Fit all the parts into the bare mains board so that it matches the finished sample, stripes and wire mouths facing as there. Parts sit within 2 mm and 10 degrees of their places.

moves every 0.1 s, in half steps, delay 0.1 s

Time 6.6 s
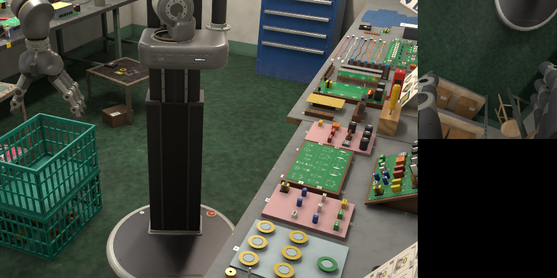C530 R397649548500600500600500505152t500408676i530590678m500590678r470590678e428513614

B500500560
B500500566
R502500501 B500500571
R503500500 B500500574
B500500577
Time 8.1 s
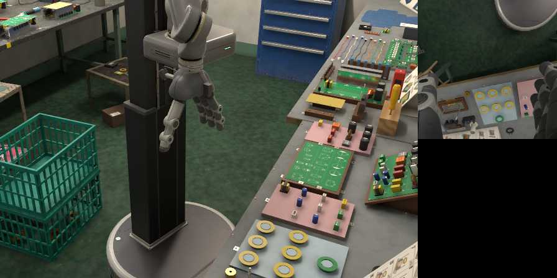C530 R501649524500600500561500579152t500408676i530590678m500590678r470590678e472513590

B500500555
B500500549
R498500499 B500500542
B500500535
B500500527
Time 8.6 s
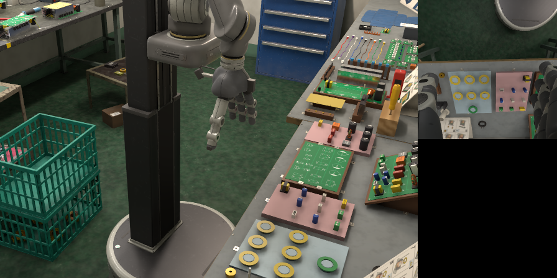C530 R524649530500600500546500589152t500408676i530590678m500590678r470590678e483513590

B500500519
R497500500 B500500511
hold
hold
B500500500
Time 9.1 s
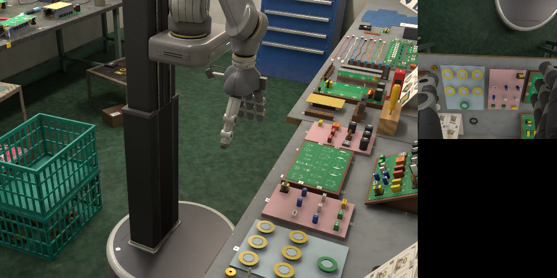C530 R528649532500600500543500590152t500408676i530590678m500590678r470590678e485513591

Ri500504499r500504499
Ri500514494r500514494
Ri500522488r500522488
Ri500520488r500520488
Ri500516489r500516489
Ri500513489r500513489
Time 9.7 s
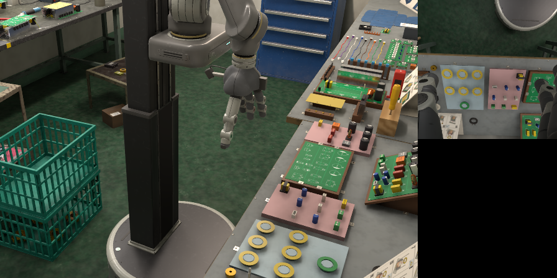C530 R528649532500600500543500590152t500407676i530613666m500590678r470613666e485513591

Ri500510492r500510492
hold
Rt500502500m500499500
R510496513t500510500m500490500
R525490532t500512500m500488500
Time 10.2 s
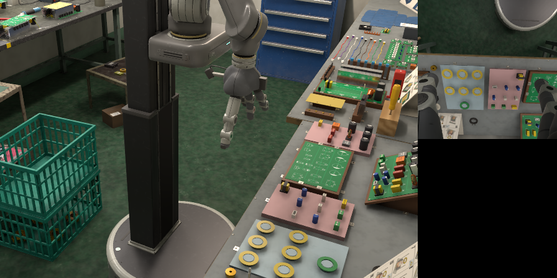C530 R528649532500600500543500590152t500409676i530625657m500589678r470625657e486512591

R544482554500502497500t500511499m500490499
R556476571498502496500t500509499m500490499
R561476581496500495500t500507500m500489500
R563476582498500493500t500506500m500488500
R564474580499502492500t500507500m500488500
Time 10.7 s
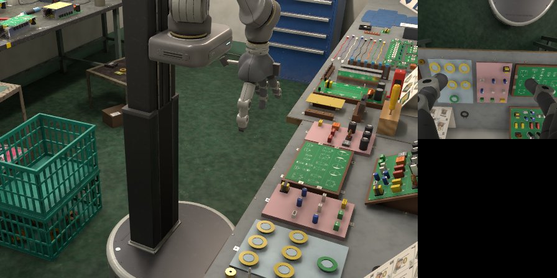C530 R544643553504600497544501590119t500425676i530625657m500567678r470625657e491505605

R564474580499502492500t500507500m500488500
R564476580497500490500t500508500m500490500
R564476580497500490500t500508500m500495500
R563476582497502490500t500509500m500497500
R564474580497502490500t500509500
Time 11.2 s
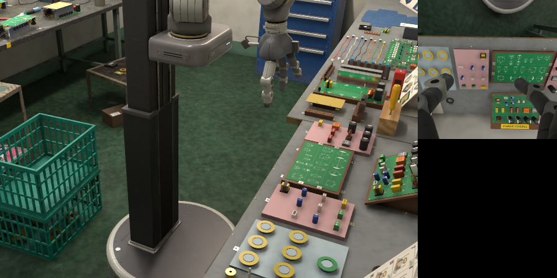C530 R560637573511599494545500589097t500435676i530625657m500555678r470625657e496499623

R564474580499500492500t500499500m500497500
R564476580499500492500t500506500i500498502m500484499r500498502
R563476579498500493500t500503499i500500499m500499500r500500499
R563476579499500494500t500505499i500500499m500504500
R556480569501500496500t500503500i500502498m500507501r500502498
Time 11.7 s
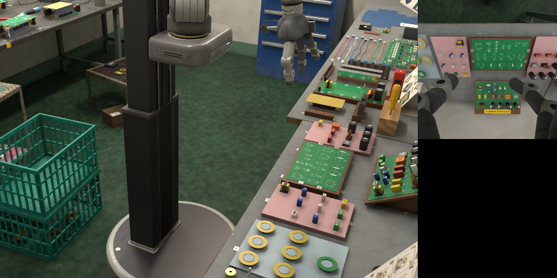C530 R577629596517598491546500589083t500442676i530622659m500548678r470622659e499498637

R544484552501500496500t500502500i500505496m500504500r500505496
R528490529
R510496510501500498500i500503497r500503497
hold
hold
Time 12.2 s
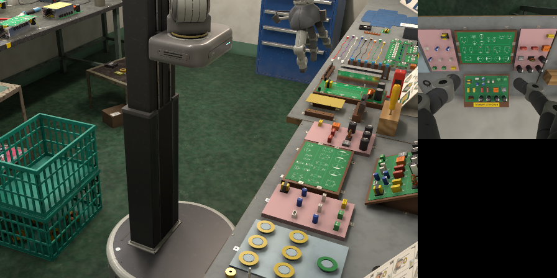C530 R585626606520598491547499589087t500444676i530625657m500554678r470625657e499498638

hold
hold
R500504500
R500510500e500510497
R500518500e500520500
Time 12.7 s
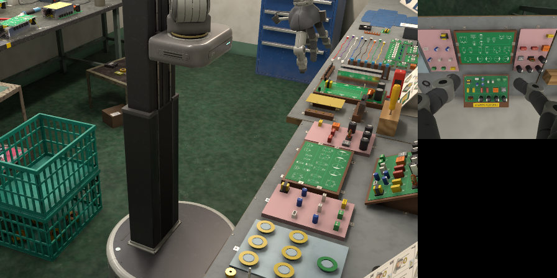C530 R585628605520598491546499589087t500444676i530625657m500554678r470625656e499498638

R500526500e499530502
R500534500e499536502
R500544497e501540496
R500550500e503542487
R502550501e503542487
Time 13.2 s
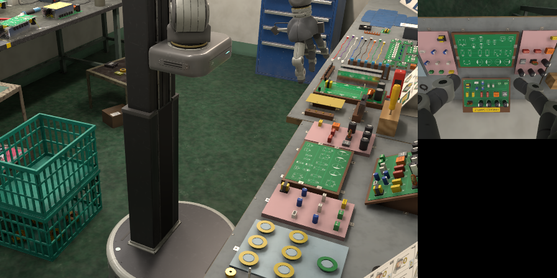C530 R585640605520598491546499589087t500444676i530625657m500554678r470625656e499508636

R500542500e502542497
R500538500e500540503
R500538500e500540503
R500540500e501540498
R500538500e500540500
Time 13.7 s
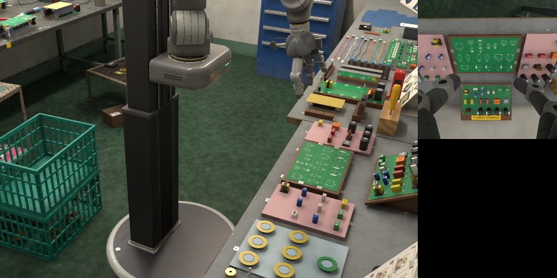C530 R585650605520598491546499589087t500444676i530625657m500554678r470625656e499520635

R500540500e500540500
R500540500e500540503
R500540500e500540500
R500538500e500540500
R500538500e499540502
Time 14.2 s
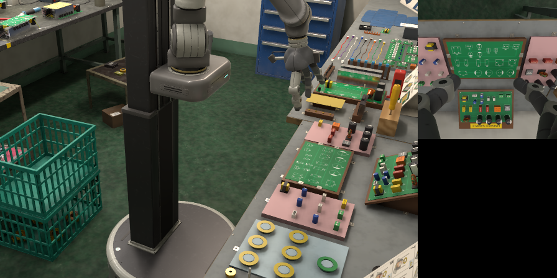C530 R585661605520598491546499589087t500444676i530625657m500554678r470625656e499531635

R500540500e500540500
R500540500e500540500
R500540500e500540500
R500540500e500540500
R500540500e501540498
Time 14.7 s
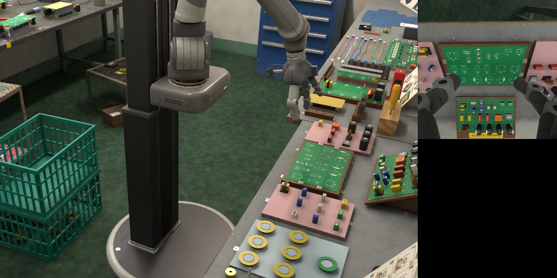C530 R585673605520598491546499589087t500444676i530625657m500554678r470625656e499542635

R500540500e500540500
R500538500e500540503
R500538500e499540502
R500538500e499540502
R498540499e500540503
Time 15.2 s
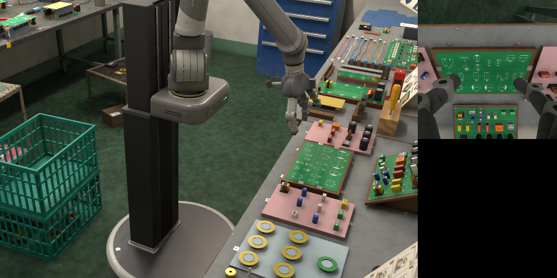C530 R585685605520598491546499589087t500444676i530625657m500554678r470625656e499553636

R500540500e502540501
R500538500e499540502
R500532500e497540510
R500524500e498536516
R500516500e500522510
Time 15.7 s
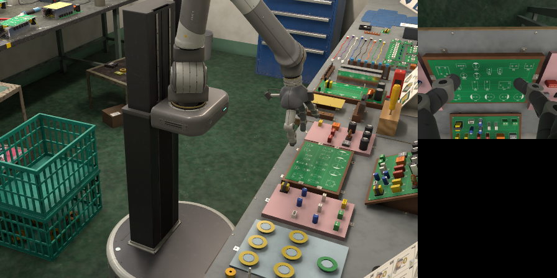C530 R586693605520598491546499589087t500444676i530625657m500554678r470625656e499564638

Re500508500
hold
hold
hold
R500488490500504500500t500507500m500493500
R499476472500510500500t500512500m500488500
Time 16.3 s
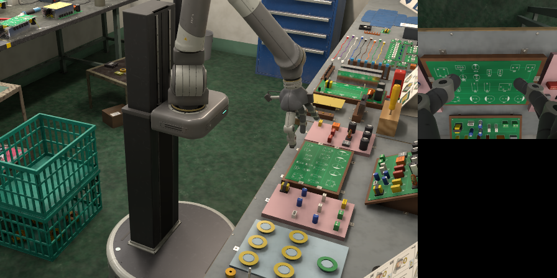C530 R585693604520598491548499588084t500445676i530625657m500553678r470625656e499565639

R501480440500520500500t500512500m500488500
R503492411502528501500t500512500m500488500
R501502397505532504500t500512500m500488500
R503506396505534506500t500512500m500488500
R501508397505534506500t500512500m500488500
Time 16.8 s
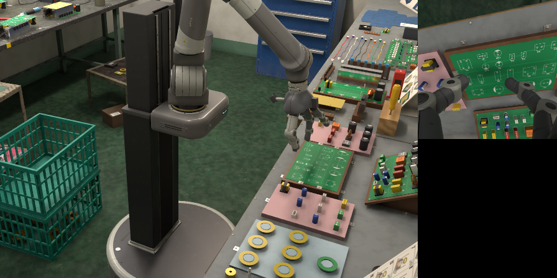C530 R586691581514598489569498573047t500463676i530625656m500533678r470625656e500568620

R503510396508534506500m500493500
R503512396509534507500t500508498i500497503m500489497r500497503
R503514396509532507500t500503500i500500501m500497500r500500501
R503514396509532505500t500506499i500499501m500492498r500498501
R503516396508532503500t500515496i500496503m500480493r500496503
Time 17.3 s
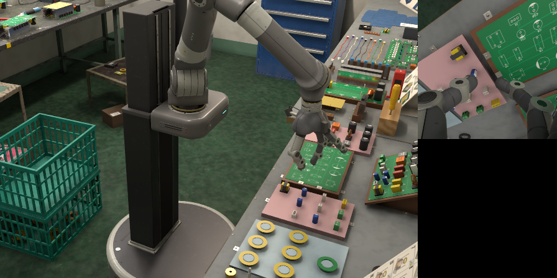C530 R587694552506600496588497547026t500473675i530624658m500522677r470623658e506578597

R500520396508534503500t500501500i500500499m500498500r500501499
R501522397507532501500t500498501i500504496m500507503r500503497
R500524399503532500500i500506495r500503497
R500526406500530500500m500506502r500505496
R502530428500524500500i500505496r500505496
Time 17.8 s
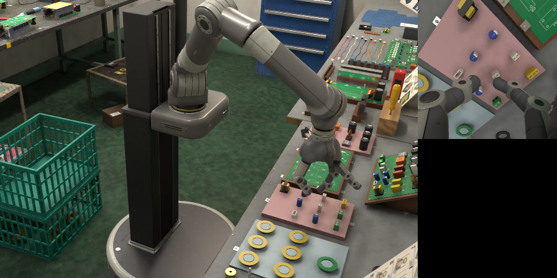C530 R587700526503600501598496520022t500476675i530622660m500521678r470618663e513592580

R501530453498516499500i500502498
R500518477r500505496
Ri500502498
R502498501498500499500
hold
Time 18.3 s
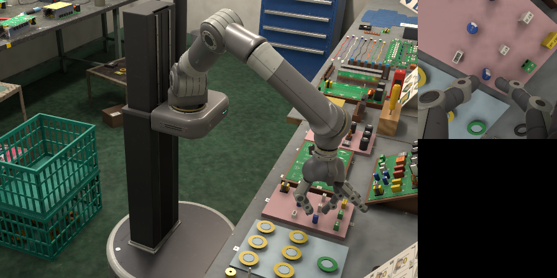C530 R587704517504600501599496510024t500475675i530623659m500522678r470623658e515597576

hold
hold
R500510500
R500520500
R499526502
R499524502
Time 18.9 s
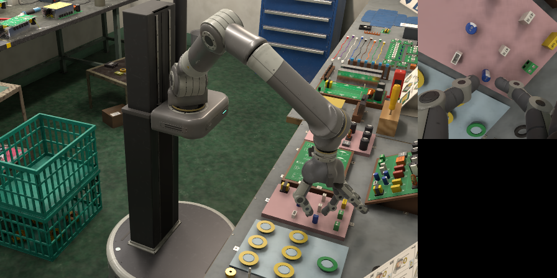C530 R587707517504600500599496509024t500475675i530623659m500522678r470623658e515598575

R500518500
R500512500
R498506499
hold
hold
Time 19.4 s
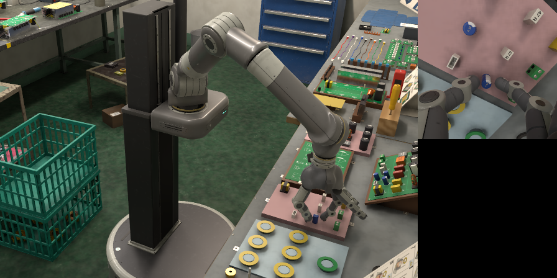C530 R587711517504600500599496510024t500475675i530623659m500522678r470623658e516599574

hold
Rt500503501i500502498m500496500
Rt500504501m500495500
Rt500504500m500495500
Rt500505500m500495500
Rt500506500m500495500
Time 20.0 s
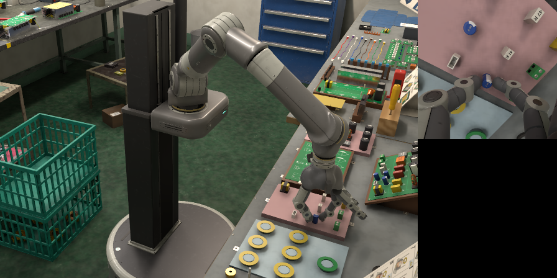C530 R587711517504600500599496510015t500479676i530622660m500517678r470623658e516599574

Rt500502500m500498500
Rt500502499i500502498m500495498r500500499
Rt500503498i500498502m500493497r500497503
R502498501t500505498i500496503m500492497r500495504
R500480503i500495504r500496503
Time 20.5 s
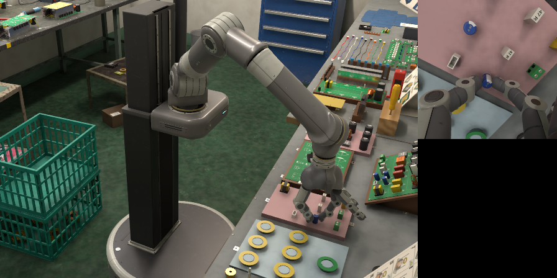C530 R587710517504600500599496510012t500481676i530617664m500516678r470618663e516599574

R499462507500496500500i500496503r500496503
R500454533500482500500r500494504
R503458561500466500500i500501499r500494504e478464528
R503466578499456502500r500494504
R501478584500452503500r500494504
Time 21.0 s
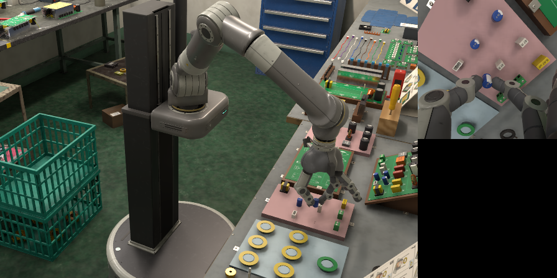C530 R587700529504600500595496532012t500481676i530611668m500516678r470611668e511590581

R504484586502450501500
R504488586502450501500
R501490587502450501500
R503494588502450501500
R504496586503450500500
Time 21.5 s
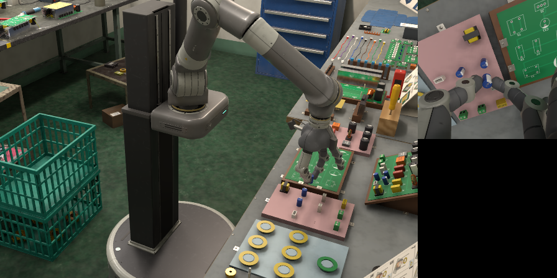C530 R588697556502600502565497576012t500481676i530610669m500516678r470607670e508582591

R504498586503452500500e487484520
R502500585500452500500e490486520
R501504587500450500500
R503506588502450501500
R502510585502452501500
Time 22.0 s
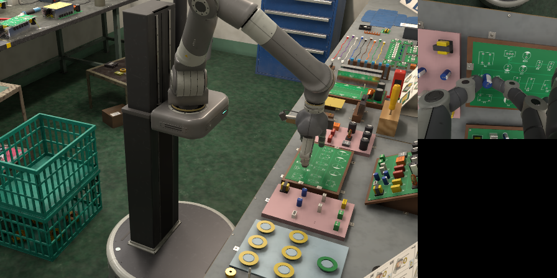C530 R588698578501600503527497596012t500481676i530610669m500516678r470607670e505578597

R503516584502452501500
R503522578502456501500
R503528558501466498500
R502530537501480498500
R499520517502492501500
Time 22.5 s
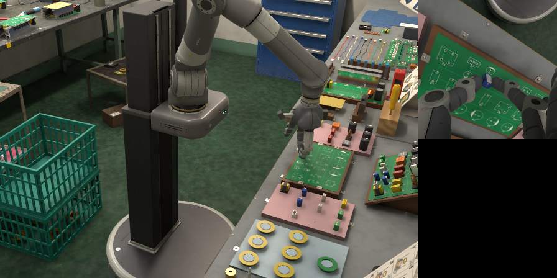C530 R588705596500600503490497599012t500481676i530610669m500516678r470607670e508578598

hold
R498500499501500498500
hold
R500500500500500500500
hold
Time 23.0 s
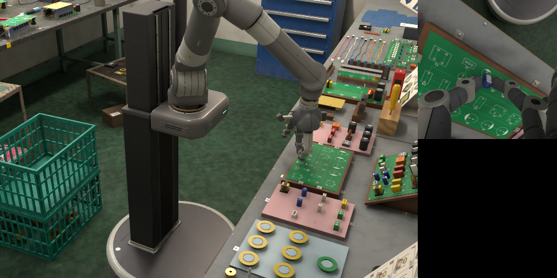C530 R588705596500600504490496599012t500481676i530610669m500516678r470607670e509578598

hold
R498506499500502500500
R498512499
R500514500
R500510500
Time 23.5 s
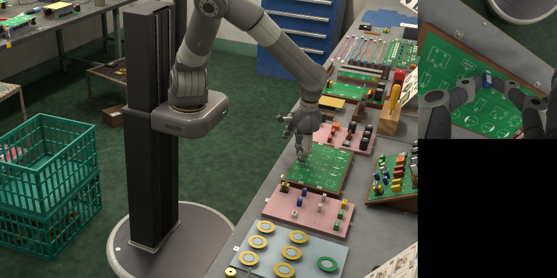C530 R588707596500600504491496599012t500481676i530610669m500516678r470607670e510579597

R500508500
R500508500
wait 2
R500500500
hold
Rt500504499i500503498m500495498r500499500
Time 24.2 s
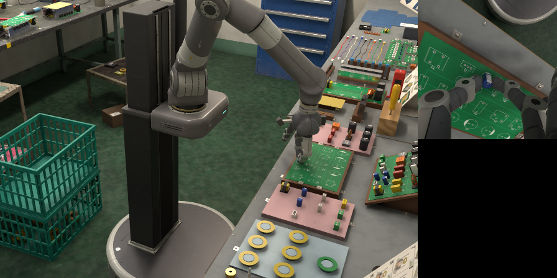C530 R588709596500600504491496599012t500481676i530610669m500516678r470607670e510580596

R500500500t500501500i500501499m500498500
R500502500t500499500i500501500m500501500r500501500
Rt500498500m500502500
Rt500496500i500499501m500503500
Rt500495500m500504500
Rt500497500i500502498m500504500r500502498
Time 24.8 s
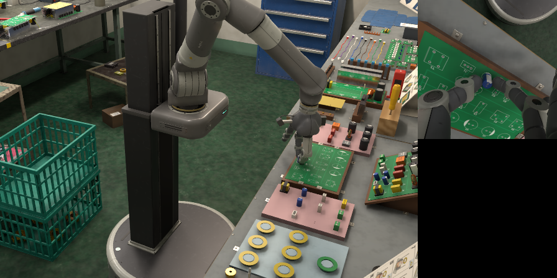C530 R588709596500600504491496599019t500477676i530610669m500519678r470607670e511580596

Ri500509493r500509493
R500496500i500510492r500511492
R500480497500502500500i500510492r500513490
R499462492500508500500i500507494r500509493
R492464471500526500500i500505496r500506495
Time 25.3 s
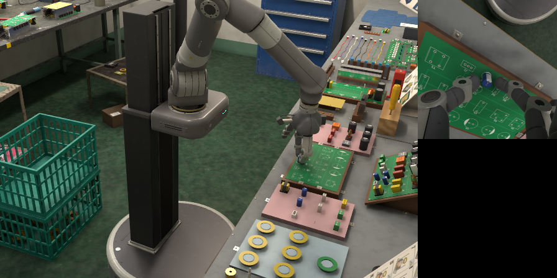C530 R588706596500600503492497600023t500476676i530621660m500522678r470620661e509578598

R488474447500544500500
R486484433500554500500i500501499
R486490431500556500500r500501499
R486492431499556502500
R484494432499558502500
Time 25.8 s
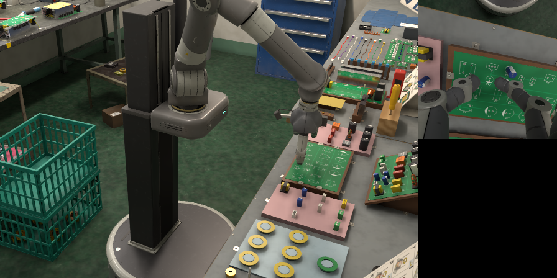C530 R585700580502600503537497593023t500476676i530624658m500522678r470624657e505576600

R484496432497558500500e496506489
R484498432497556500500
R486500431499556502500
R486502431499556502500
R484504432499556502500
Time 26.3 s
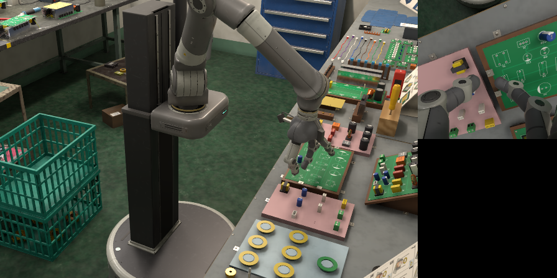C530 R581700559501600501584498554023t500476676i530624657m500522678r470624657e505578596

R484502432499556502500
R484504432499556502500
R486506431499556502500
R486508431499556502500
R484510432499556502500
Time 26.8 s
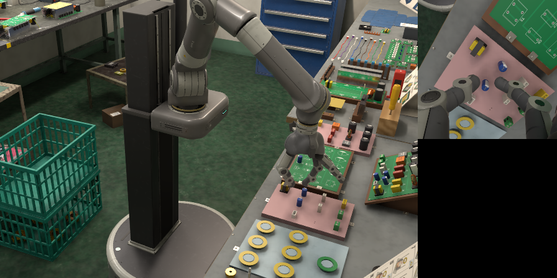C530 R576701539500600501600500502023t500476676i530624657m500522678r470624657e508583590

R484512432497556500500
R486516436497552500500
R490522451500540500500
R492524468500526500500
R495514484497512500500
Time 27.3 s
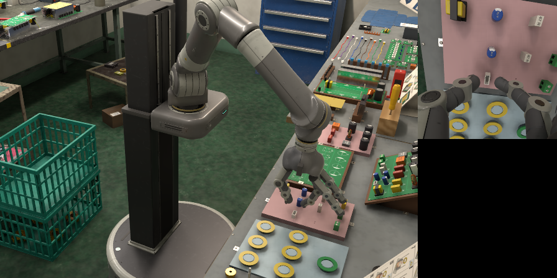C530 R573706525500600501592501461023t500476676i530624657m500522678r470624657e511589583

R500504497
hold
hold
R498508499
R498516499e494508488
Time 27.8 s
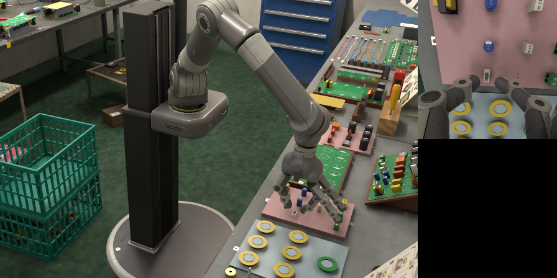C530 R573707524500600500591500459023t500476676i530624657m500522678r470624657e512589583

R500520500e495510486
R500520500e502508491
R500516500
R500510500
R500506500
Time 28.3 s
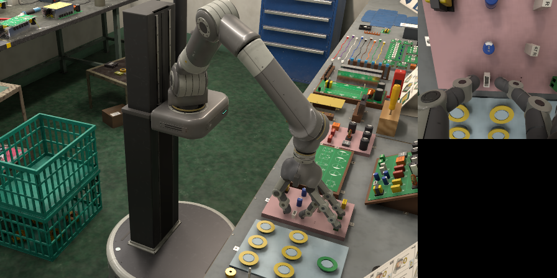C530 R573712523499600500591500459023t500476676i530624657m500522678r470624657e512591581

hold
hold
Rt500506500m500494500
hold
Rm500494500
Rt500506500m500494500
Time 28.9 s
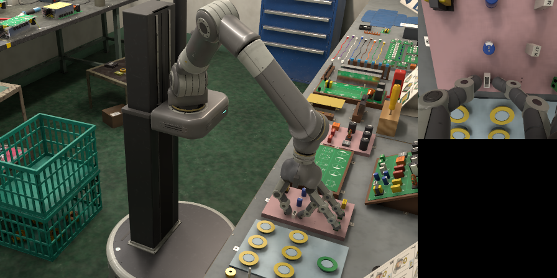C530 R573712524499600500591501459013t500480676i530624657m500517678r470624657e512591581

Rt500506500m500494500
Rt500506500m500494500
Rt500503499m500495498
Rt500509496i500495504m500485493r500495504
Rt500515493i500493506m500477488r500493506
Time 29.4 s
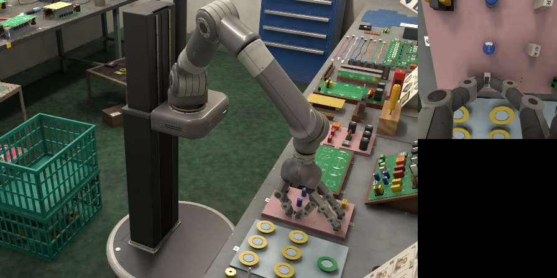C530 R573712523499600500591500459005t500484676i530623658m500512678r470623658e512591581

Rt500517492i500492506m500475487r500492506
R502492501t500517492i500492506m500474487r500492506
R502474501i500492506r500492506
R504460518i500492505r500492505
R508456549i500492505r500492505
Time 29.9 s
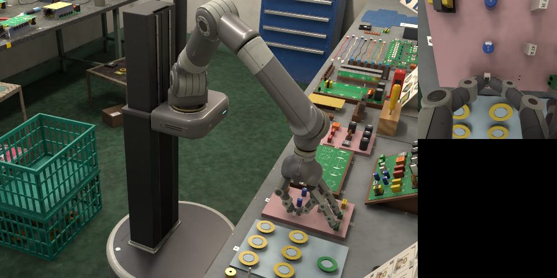C530 R573706527500600500591500459004t500485675i530609669m500512678r470609668e511588583

R514462574i500492505r500492505
R518470588i500492505r500492505
R520480592i500492505r500492505
R519488593i500494503r500493504
R518492595
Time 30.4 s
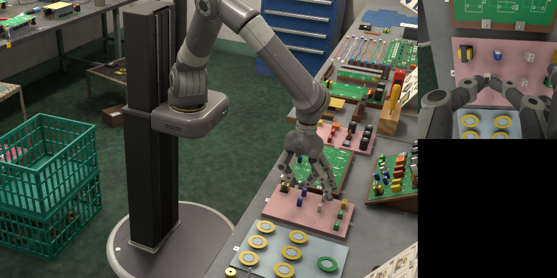C530 R578700551500600499591500459004t500485675i530598675m500512678r470598675e510578598

R518494595
R519498593i500497501r500499500
R519504593
R519508593e501488528
R517514592r500498500
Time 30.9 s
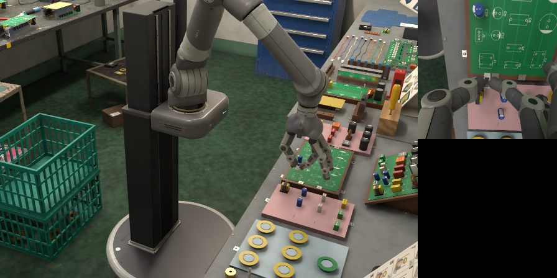C530 R583701578500600499591500459004t500485675i530595676m500512678r470596676e511573610

R512522573501500498500
R509530550
R505526526
hold
hold
